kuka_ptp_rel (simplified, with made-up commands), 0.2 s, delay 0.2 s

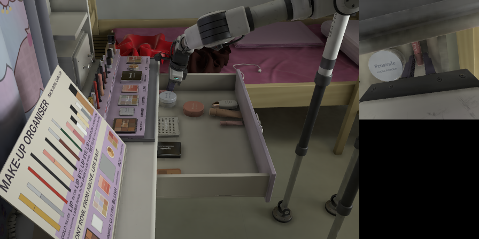R joints 2 76 119 85 121 53 86, 654 -389 21, 24 -17 -96, -18 -98 13, 23. Torso joints 668. Base. Camera 884 899 804, -17 -80 -58, -98 20 2

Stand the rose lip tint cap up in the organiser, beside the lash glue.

PTP_REL {A1 0.09, A2 -0.03, A3 0.01, A4 -0.07, A5 0.03, A6 0.01, A7 -0.03}
